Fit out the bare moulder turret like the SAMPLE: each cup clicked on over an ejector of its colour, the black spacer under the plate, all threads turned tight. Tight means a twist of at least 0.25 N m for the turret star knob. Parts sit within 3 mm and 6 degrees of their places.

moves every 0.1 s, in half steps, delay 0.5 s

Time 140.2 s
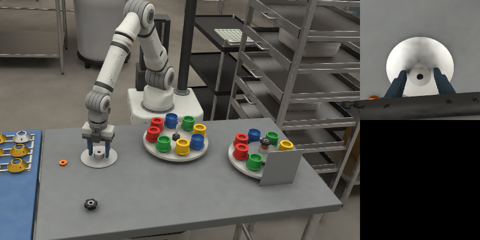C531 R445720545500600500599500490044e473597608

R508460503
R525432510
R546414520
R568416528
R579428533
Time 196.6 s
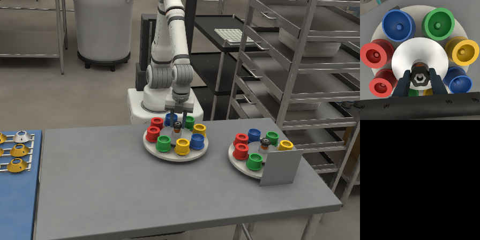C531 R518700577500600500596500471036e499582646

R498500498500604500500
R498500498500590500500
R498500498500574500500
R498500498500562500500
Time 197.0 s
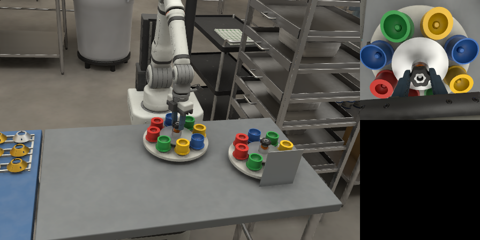C531 R519700576500600500545500411036e499582646

R498500498500550500500
R498500498500542500500
R498500498500534500500
R500500500500526500500
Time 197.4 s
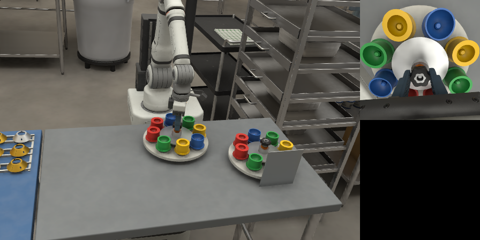C531 R519700576500600500479500402036e499582646

hold
hold
hold
R500500500500504500518
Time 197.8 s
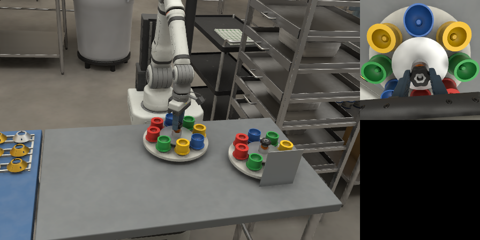C531 R519700576500600500452500412036e499582646

hold
hold
hold
hold
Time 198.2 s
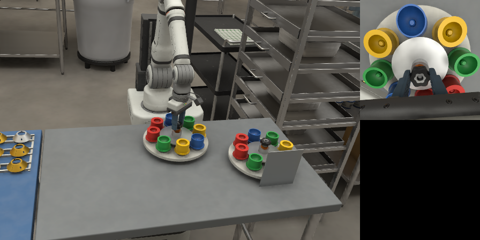C531 R519700576500600500443500418035e499582646

hold
R498494500
R500480500
R500458500
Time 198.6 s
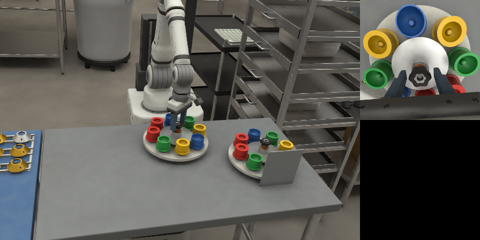C531 R519700576500600500442500419054e499582646

R500434502
R497418506
R497410514
R494414518
R494426522
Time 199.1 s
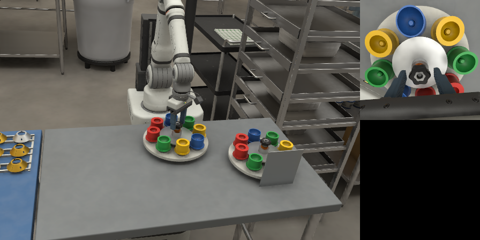C531 R518696576500600500442500419054e498582648

R494444522
R496462518
R497478512
hold
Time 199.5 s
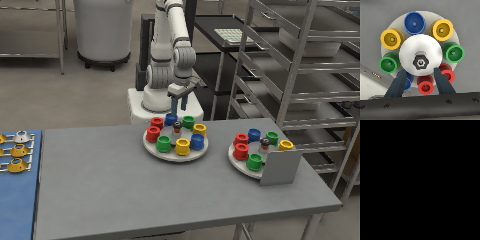C531 R518681578500600499442500419054e495581657

hold
R500500500
hold
hold
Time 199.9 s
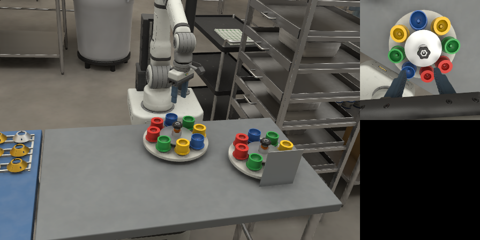C531 R517670582500600500442500419054e493582667

hold
hold
hold
hold
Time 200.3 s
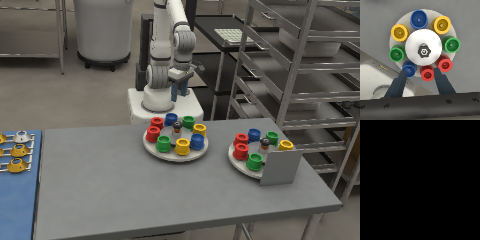C531 R517670582500600500442500419054e493582667

hold
hold
hold
hold
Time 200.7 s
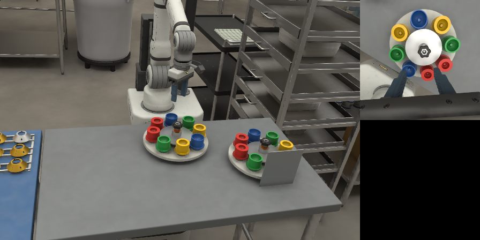C531 R517670582500600500442500419054e493582667

hold
hold
hold
hold
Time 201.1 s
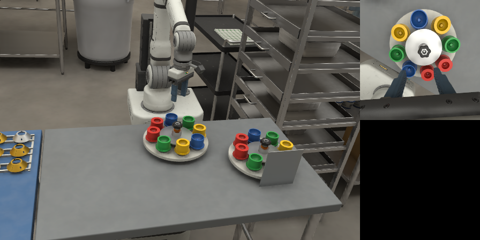C531 R517670582500600500442500419054e493582667

done
